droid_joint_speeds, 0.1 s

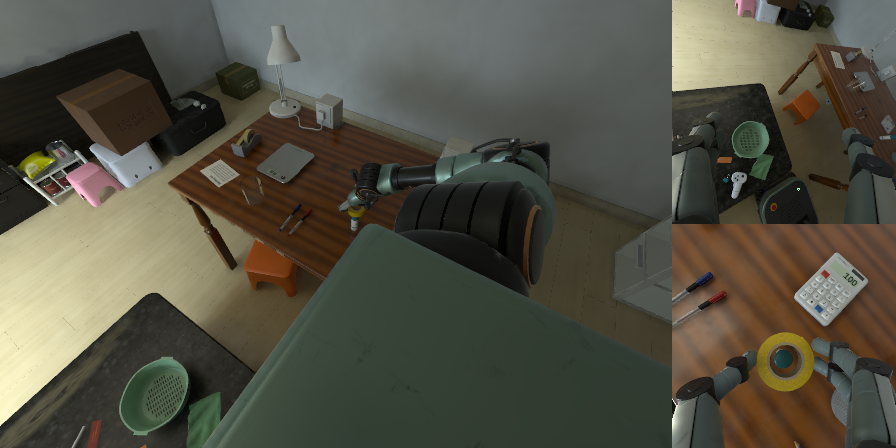R joints -32 66 93 -142 44 -38, 370 -613 885, 31 -29 -90, -55 -83 8, 57, tips 0 -36 145, 12 38 147, -12 38 147. L joints 28 23 87 56 -85 79, 640 257 1092, 45 -54 -71, -38 -84 40, 126, tips 0 75 145, 12 -74 147, -12 -74 147. Torso joints 845. Camera 93 -63 1598, 33 -50 -80, -84 -54 0

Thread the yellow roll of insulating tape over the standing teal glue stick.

[0.21, -0.31, -0.18, -0.10, 0.04, -0.30, 0.66, 0.000, 0.000, 0.000, 0.000, 0.000, 0.000, 0.000, 0.000, 0.000, 0.00, 0.00, 0.00, 0.00, 0.00, 0.00, 0.00, 0.000, 0.000, 0.000, 0.000, 0.000, 0.000, 0.000, 0.000, 0.000, 0.000]
